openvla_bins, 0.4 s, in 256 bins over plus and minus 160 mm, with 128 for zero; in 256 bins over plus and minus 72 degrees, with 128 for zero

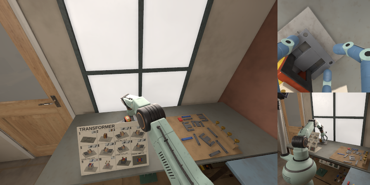R -35 239 877, 23 74 63, 80 22 -55, 72, tips 0 -56 147, 23 14 143, -37 31 147. Base. Camera 734, 0 -84 -53

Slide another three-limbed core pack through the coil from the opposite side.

121 130 125 128 128 128 103 128 128 128 128 128 128 128 128 128 128 128 128
